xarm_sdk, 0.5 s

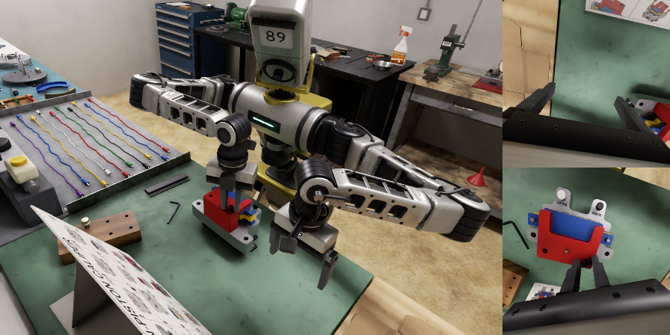R 316 84 144, 0 0 -100, -47 88 0, 22. L 350 310 148, 0 0 -100, -1 -100 0, 110. Base. Camera 747 505 664, -63 -54 -56, -67 74 6
right.set_servo_cartesian([315.9, 83.8, 143.9, -180.0, -0.2, -151.9])
right.set_gripper_position(168)
left.set_servo_cartesian([349.6, 309.8, 147.7, -179.7, 0.2, -0.5])
left.set_gripper_position(850)
base.move(0.0, 0.0, 0.0)

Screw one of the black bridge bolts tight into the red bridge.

right.set_servo_cartesian([316.0, 84.7, 144.3, -180.0, 0.1, -151.2])
right.set_gripper_position(59)
left.set_servo_cartesian([349.6, 309.9, 147.5, -179.7, 0.2, -0.5])
base.move(-0.2, 0.0, 0.0)
